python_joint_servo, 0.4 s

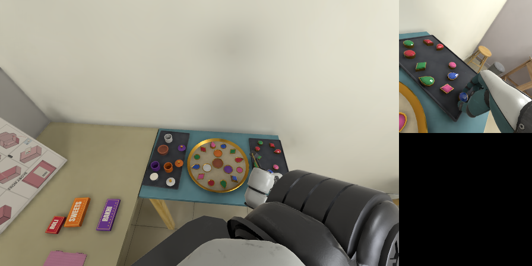R joints -40 32 109 -9 -85 138, 139 -485 802, 16 -7 -99, -42 -91 0, 11, tips 15 28 124, 16 63 125, 6 44 71, -10 40 63, -21 39 57. Torso joints 449. Base. Head -36 50. Camera 51 -50 1547, 52 -37 -77, -58 -81 0
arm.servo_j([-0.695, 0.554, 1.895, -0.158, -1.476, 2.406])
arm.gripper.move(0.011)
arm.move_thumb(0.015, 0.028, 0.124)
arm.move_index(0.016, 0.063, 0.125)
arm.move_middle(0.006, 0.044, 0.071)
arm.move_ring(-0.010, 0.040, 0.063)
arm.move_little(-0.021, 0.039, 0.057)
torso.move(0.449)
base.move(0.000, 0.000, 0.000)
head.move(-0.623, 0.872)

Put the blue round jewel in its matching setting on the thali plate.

arm.servo_j([-0.577, 0.558, 1.920, -0.130, -1.592, 2.331])
arm.gripper.move(0.000)
arm.move_thumb(0.016, 0.041, 0.121)
arm.move_index(0.017, 0.052, 0.122)
arm.move_middle(0.006, 0.044, 0.067)
arm.move_ring(-0.010, 0.040, 0.059)
arm.move_little(-0.021, 0.039, 0.055)
